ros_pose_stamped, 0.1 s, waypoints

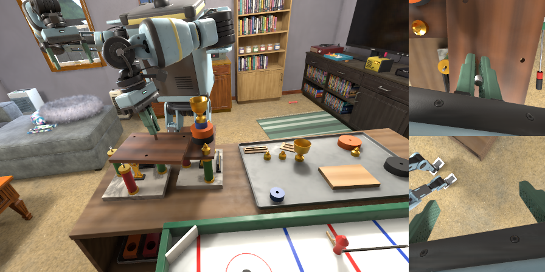R 362 -266 1199, 13 22 -97, 88 -47 1, 110. L 586 145 1043, 1 21 -98, 100 -10 -1, 7. Base. Camera 1020 423 1301, -82 -25 -52, -23 97 -10
right_pose: {position: {x: 0.3616, y: -0.2661, z: 1.1993}, orientation: {x: -0.849, y: -0.512, z: -0.113, w: 0.063}}
right_gripper: {position: 0.1100}
left_pose: {position: {x: 0.5859, y: 0.1449, z: 1.0434}, orientation: {x: -0.736, y: -0.669, z: -0.076, w: 0.074}}
left_gripper: {position: 0.0074}
base: {forward: 0.0000, left: 0.0000, turn_left: 0.000}

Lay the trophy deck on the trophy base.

right_pose: {position: {x: 0.3618, y: -0.2654, z: 1.2001}, orientation: {x: -0.851, y: -0.509, z: -0.113, w: 0.062}}
left_pose: {position: {x: 0.5706, y: 0.0739, z: 1.0278}, orientation: {x: -0.725, y: -0.681, z: -0.075, w: 0.069}}
left_gripper: {position: 0.0005}
base: {forward: 0.0001, left: 0.0000, turn_left: 0.000}
